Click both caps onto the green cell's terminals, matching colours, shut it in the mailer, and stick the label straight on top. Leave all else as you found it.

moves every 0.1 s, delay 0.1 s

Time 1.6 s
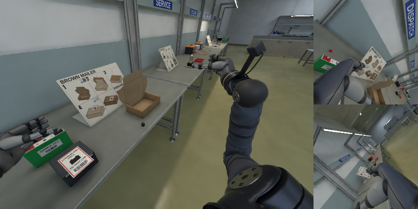C535 R550530369435500576575487565096t515488623i521606624m504606625r487607622l472604602e582612314 L415565316556501583582484445096t515512623i521394624m504394625r487393622l472396602e410628215 E467534

hold
R500498500 L500498500
R500494500e500495500 L500494500e500495500
R500489500e500489499 L500489500e501489499
R500484499e499485499 L500484499e501484499
R500480499e500480501 L500480499e500480500
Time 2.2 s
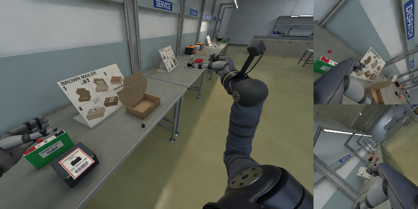C535 R550530369435500576575487565096t515488623i521606624m504606625r487607622l472604602e582613314 L415565316556501583582484445096t515512623i521394624m504394625r487393622l472396602e410629215 E467534

R500475500e502475503 L500475500e498477503
R500474500e502474504 L500474500e498477504
R500478500e501478502 L500478500e499479501
R500480500e500480500 L500480500e500480500
R500480500e500480500 L500480500e500480500
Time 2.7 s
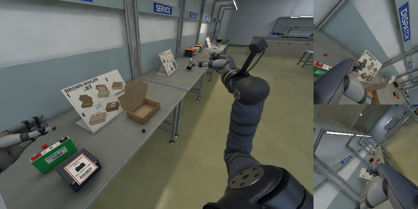C535 R550529369435500576575487565096t515488623i521606624m504606625r487607622l472604602e583612315 L415564315556501583582484445096t515512623i521394624m504394625r487393622l472396602e409628216 E467534

R500480500e500481499 L500480500e500480499
R500480500e500480499 L500480500e500480499
R500479499e500479500 L500479500e500479500
R500478499e500479501 L500479500e500479500
R500478500e500479501 L500479500e500479500
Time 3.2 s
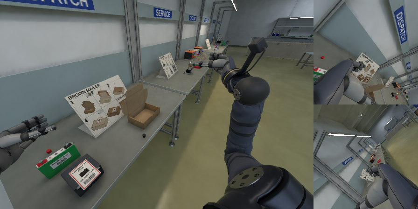C535 R550529369435500576575487565096t515488623i521606624m504606625r487607622l472604602e583612315 L415564316556501583582484445096t515512623i521394624m504394625r487393622l472396602e409628216 E467534

R500481500e499481499 L500480500e501480499
R500480500e500480499 L500479499e500480500
R500479500e500480500 L500479499e500480500
R500480500e500481499 L500480500e500480499
R500480500e500480499 L500480500e500480500
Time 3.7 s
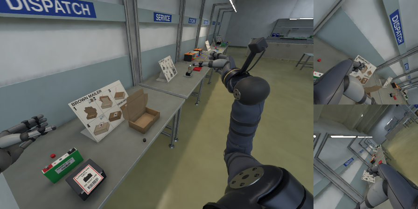C535 R550529369435500576575487565096t515488623i521606624m504606625r487607622l472604602e583612315 L415564315556501583582484445096t515512623i521394624m504394625r487393622l472396602e409628216 E467534

R500479500e500480500 L500480500e500480500
R500480500e499480500 L500480500e500480500
R500482499e499482498 L500482500e501481499
R500485499e498486495 L500485500e503483496
R500490500e498491495 L500490500e503487496
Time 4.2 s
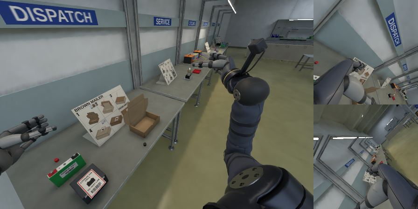C535 R550529369435500576575487565096t515488623i521606624m504606625r487607622l472604602e583612315 L415564316556501583582484445096t515512623i521394624m504394625r487393622l472396602e409628216 E467534

R500496500 L500496499
R500499500
hold
hold
L500499500
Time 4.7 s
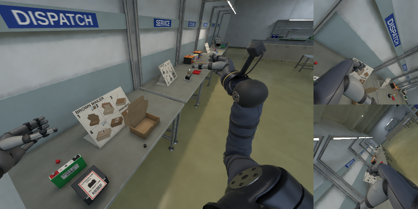C535 R550530369435500576575487565096t515488623i521606624m504606625r487607622l472604602e582612313 L415566315556501583582484445096t515512623i521394624m504394625r487393622l472396602e410628215 E467534

E501501
E516508
E545521
E577536
E600547
E604549
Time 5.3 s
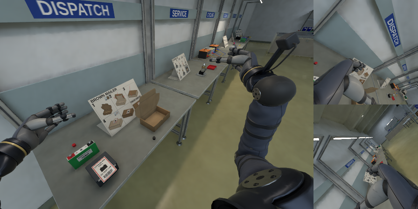C539 R571529360447500585584487552096t515488623i521606624m504606625r487607622l472604602e595611301 L430564328568501573572484433096t515512623i521394624m504394625r487393622l472396602e409626230 E475538

E588542
E556527
hold
hold
hold
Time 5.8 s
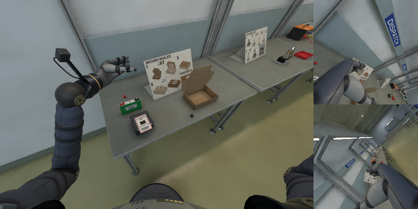C550 R620524323487500599598487513096t515488623i521606624m504606625r487607622l472604602e617606258 L478559351592501539539484409096t515512623i521394624m504394625r487393622l472396602e418622270 E499550

hold
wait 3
Li499500500m500507500r500502500
Li497500500m500533494r500520501l501508504
Li495500500m501555473r501551487l503537506
Li495500500m502550457r502562457l507561486
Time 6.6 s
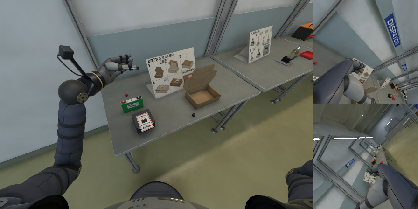C551 R621524321488500599598487512096t515488623i521606624m504606625r487607622l472604602e617606257 L479559352593501538538484409091t515512623i519394624m504417622r487407623l472401605e419622271 E500550

Lm502526461r502541448l506552460
Ll504525456
Lm500502493l500503475
Lm500501495l501500492
Lr500500498l501500498
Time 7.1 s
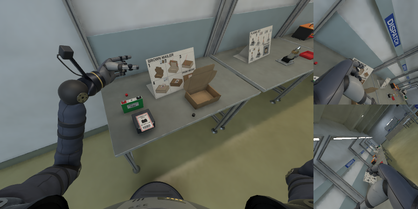C551 R621524321488500599598487512096t515488623i521606624m504606625r487607622l472604602e617606257 L479559352593501538538484409072t515512623i515395624m506456578r490460569l478461564e419622271 E500550

Lr500500498l501500498
Lr500500498l500500498
Rm500498500 Lr500500498l500500498
Ri498500500m500481499r500489501l500498501 Ll500500498
Ri496500500m500456485r500458494l502476507
Ri495500500m502445462r502437467l506446496
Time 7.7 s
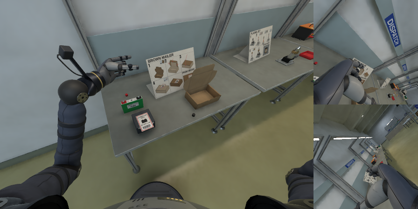C551 R621524321488500599598487512096t515488623i520606624m504593625r487599622l472602603e617606257 L479559352593501538538484409072t515512623i515395624m506457574r490460566l479461560e419622271 E500550

Rm502460457r503450448l507440468
Ri498500500m502483470l505463455
Rl501490465
Rm500499494l500500486
Rm500500495r500501495l500501494
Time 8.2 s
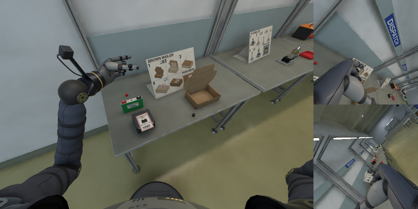C551 R621524321488500599598487512071t515488623i515605624m506543579r490539571l478539564e617606257 L479559352593501538538484409072t515512623i515395624m506457574r490460566l479461560e419622271 E500550

hold
hold
hold
hold
R500509506498500501500t500505501i500495501 L495506503500500501500t500495502i500511502
R500519514496501503500t500512501i500489501 L490514506499499503500t500488502i500517502
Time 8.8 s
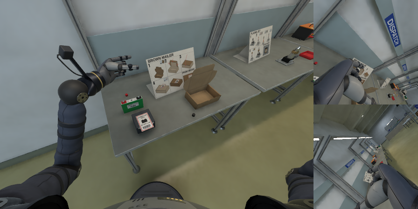C551 R621525322488500599598487512071t515488623i515605624m506543574r490540566l479539560e617606257 L479560352593501538537484409072t515512623i515395624m506457574r490460566l479461560e419622271 E500550

R500530522493502505500t500513501i500488501 L483523510498499505500i500515501
R500539528491502506500t500513500i500487500 L477530514497498507500t500488500i500511500
R499545529490502506500t500512500i500487500e487514493 L474535516497498508500t500491500i500511500
R497548528490502505500t500513500i500487500e487514492 L474537517497498508500t500491499i500510500
R495550525489503504500t500506500i500495500e486514493 L474537516497498509500t500490500i500504500
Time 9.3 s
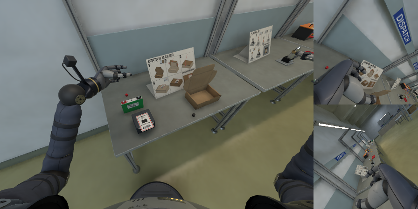C551 R621545335490514598599499510041t515508624i515584625m506543574r490540566l479539560e611613255 L468575359591513540542485410042t515495625i515419626m506457574r490460566l479461560e411621264 E500550

R493550523489503504500t501518498i501483498m500500498r500500498l500500498e485513494 L474537516497498509500t500490500i500502500
R490550520490502504500t500503500i500497500m501500500r500500499l501500500e484513493 L473537517498498508500t500492500i501511499m500500499r500499499l500500499
R488551518490502503500i500498500m500500501e484514492 L473538517497498508500t500500499i500501500m500499500r500499500
R486551515490502502500t499495501i499506501m500500501r500500501l500500501e484513491 L474537516497498509500t500494499i500506499m500500499
R484552513490501501500e484512490 L474536516497498509500t499500500i500495500m500500501r500500501
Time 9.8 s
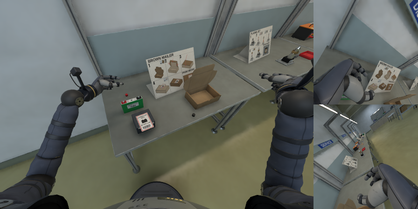C551 R616574346493533594600507505027t515517624i516575625m506543574r490540565l479539559e602620251 L453597368586530542547487413029t515484624i515426625m506456574r490460566l478461559e402618259 E500550

R482552510490501500500e483512490 L474537516497497509500t500500501i500497500
R480551507490501500500e483511489 L474537517497497508500t500502500
R478550505491500500500e483510488 L474537517497498508500
R476550503491499499500e483510488 L474537517497498509500
R473549500491499499500e483509487 L474537516497497509500
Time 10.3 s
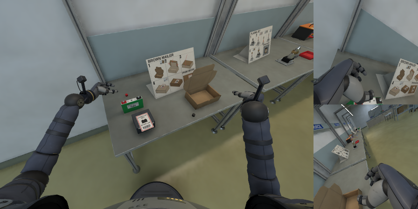C551 R605603351494549587600507503029t515516625i515577625m506543574r490540566l479539560e593627245 L438618378578545543552491415029t515484624i515423625m506457575r490460566l478461559e398615259 E500550

R472548498492499499500e483508487 L474536516497497509500
R470547495492498498500e483508486 L475537517497498509500
R468546493492498497500e483507485 L475538517497498508500
R466544491493497497500e483506485 L474537517498498508500
R465542489493497498500e483505485 L474536516498498509500
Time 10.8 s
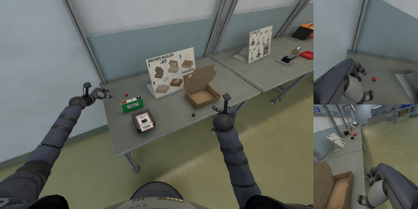C551 R589629348494562578600504505029t515516625i515577625m506543574r490540566l479539560e583631238 L424639387568559543556495417029t515484624i515423625m506457575r490460566l478461559e398613265 E500550

R465539487494496498500e484504485 L476535515497497509500
R466535487495496497500e485503486 L478532515497497508500
R472529488495497498500e488502489 L482526512498498506500
R480520492496498499500 L488518508499499504500
R490510496 L494509504
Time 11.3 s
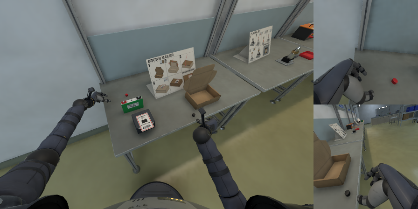C551 R571649341492570571599500510029t515516625i515577625m506543574r490540566l479539560e575633230 L412656394558569542559499419029t515484624i515423625m506457575r490460566l478461559e403610275 E500550

R497503498500499500500 L498502501
L500499500500499501500
hold
hold
B501500500
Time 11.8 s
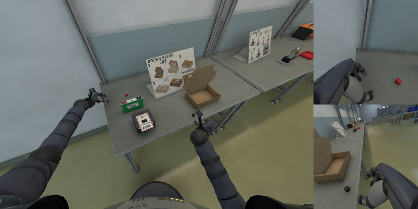C551 R569650341492570570599500512029t515516625i515577625m506543574r490540566l479539560e574634229 L411658395557571543560500420029t515484624i515423625m506457575r490460566l478461559e403610276 E500550

B510500500
B523500500
B534500499
B534500499
B524500499
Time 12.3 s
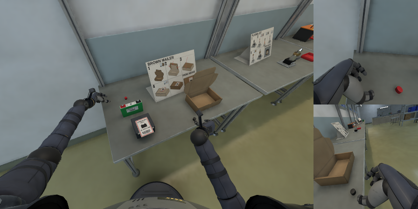C551 R570650341492570571599500512029t515516625i515577625m506543574r490540566l479539560e574634227 L411658395556571543560500420029t515484624i515423625m506457575r490460566l478461559e403610274 E500550

hold
hold
R500496492
hold
hold
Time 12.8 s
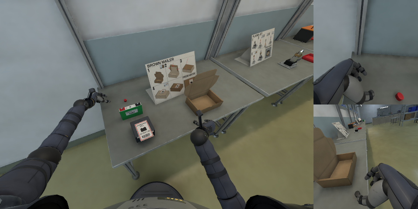C550 R570650342492570571599500512029t515516625i515577625m506543574r490540566l479539560e574634231 L411657396557570543560501420029t515484624i515423625m506457575r490460566l478461559e404610278 E500550

hold
hold
hold
hold
hold
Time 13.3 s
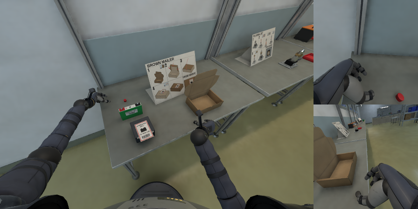C551 R570650341492570571599500512029t515516625i515577625m506543574r490540566l479539560e574634230 L411657395557571543560500420029t515484624i515423625m506457575r490460566l478461559e404610277 E500550

R500505502 L511501502
R500509501 L523501501
R500512500 L537500500
R500514500 L544499499
R499513501e504499501 L539500500
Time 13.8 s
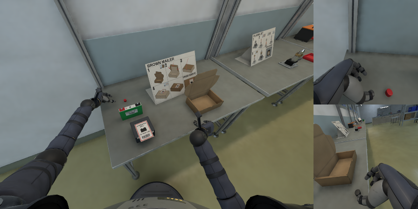C551 R569654341492570571599500512029t515516625i515577625m506543574r490540566l479539560e574634229 L423658395557571542560500420029t515484624i515423625m506457575r490460566l478461559e408613276 E500550

R499510501e509498503 L528501501
R500505501 L515501501
hold
hold
hold
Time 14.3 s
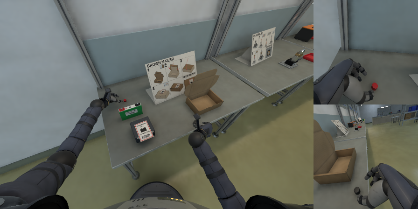C551 R569658341492570570599500512029t515516625i515577625m506543574r490540566l479539560e575633229 L433658395556571543560500420029t515484624i515423625m506457575r490460566l478461559e414617275 E500550

hold
R500508507t500504500i500499500 L506507504t500498500i500501500
R499515513t501514498i501489498m500500499r500500499l500500499 L511514507t501488499i501511499m500500498r500500499l501500499
R498517515t500505500i500497500m500501500r499500500l501500500 L513518508t500496500i500503500m500500499r500501500l501500500
R498517514t501510498i501491499m500500499r500500499l500500499 L512518508t500490499i500509499m500500499r500500499
